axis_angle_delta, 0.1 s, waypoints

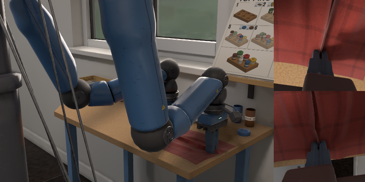R 480 -162 13, 0 0 -100, 100 0 0, 2. L 490 26 13, 0 -1 -100, -100 0 0, 2. Base. Camera -335 -691 447, 66 71 -25, 73 -69 -1

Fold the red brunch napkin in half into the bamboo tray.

right position: 0.0 -0.1 -0.3; rotation: -0.73 0.17 -0.66 0.4; gripper: 0.0
left position: 0.1 0.1 -0.3; rotation: 0.29 0.96 0.04 0.2; gripper: 0.3
base: 0.0 0.0 0.0
